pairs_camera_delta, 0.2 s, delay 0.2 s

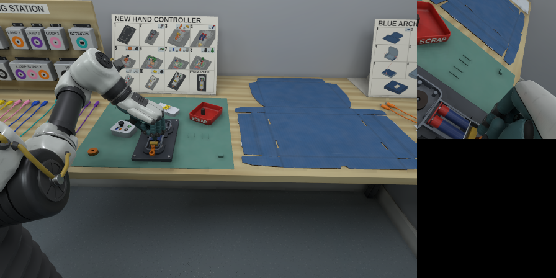R -154 -7 681, -1 80 60, 100 2 -1, 0, tips 21 44 80, 17 52 126, 6 44 75, -10 41 66, -23 38 60. Base. Camera 458, 1 -80 -60

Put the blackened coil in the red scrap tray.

position x=+0 y=-5 z=-6 rotation rx=-0.1 ry=+0.0 rz=+0.0 thumb thumb_x=+0 thumb_y=+1 thumb_z=+0 index index_x=+1 index_y=-4 index_z=-1 middle middle_x=+0 middle_y=+0 middle_z=+0 ring ring_x=+0 ring_y=+0 ring_z=+0 little little_x=+0 little_y=+0 little_z=+1 | base forward=+0 left=+0 turn_left=+0.0
